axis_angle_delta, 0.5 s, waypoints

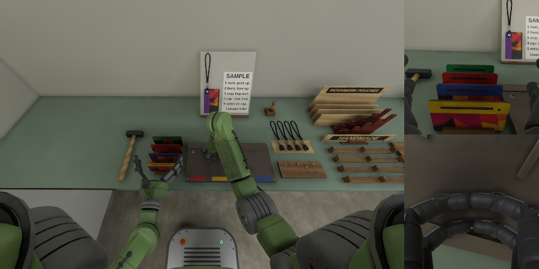R 478 -60 828, 0 0 -100, -39 92 0, 0, tips 18 -8 130, 18 5 130, -18 8 130, -18 -9 130. L 384 166 971, 100 0 0, 0 -100 0, 126, tips 18 84 140, 18 -83 141, -18 -83 141, -18 83 141. Base. Head 0 54. Camera 103 1 1528, 58 0 -81, 0 -100 0

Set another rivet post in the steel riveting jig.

right position: -0.1 0.0 -0.2; rotation: 0.33 0.94 -0.06 0.1; gripper: 1.4; thumb: 0.0 -0.9 0.1; index: 0.0 1.0 0.1; middle: 0.0 0.8 0.1; ring: 0.0 -0.7 0.1
left position: 0.0 0.0 0.0; rotation: 1.00 0.03 -0.01 0.1; index: 0.0 0.0 0.0; middle: 0.0 0.0 0.0; ring: 0.0 0.0 0.0
base: 0.0 0.0 0.0
